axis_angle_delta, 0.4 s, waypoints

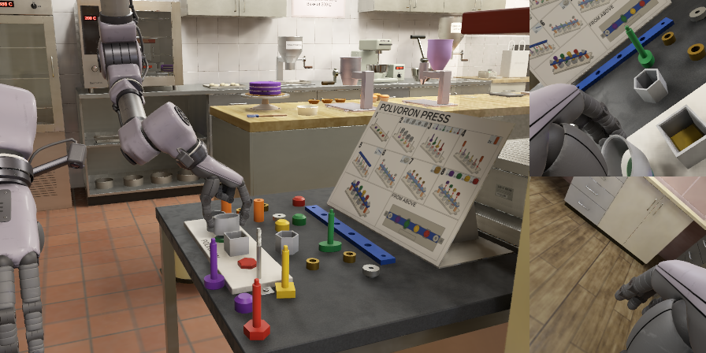R 620 59 124, 0 0 -100, 100 0 0, 96, tips 15 -12 123, 26 105 124, 5 106 125, -16 106 122, -40 102 103. L 217 396 54, 0 0 -100, 2 -100 0, 45, tips 14 -17 124, 23 -78 126, 5 -75 126, -12 -43 56, -28 -40 50. Base. Camera 1143 117 397, -90 35 -25, 37 93 0

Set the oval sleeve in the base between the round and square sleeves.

right position: 0.0 0.0 0.0
left position: -0.1 -0.2 -0.8; rotation: 0.20 0.55 -0.81 0.9; gripper: 3.0; thumb: 0.2 -2.0 -0.4; index: -0.1 1.3 -0.2; middle: 0.0 0.9 -0.2; ring: 0.0 0.0 0.0; little: 0.0 0.0 0.0
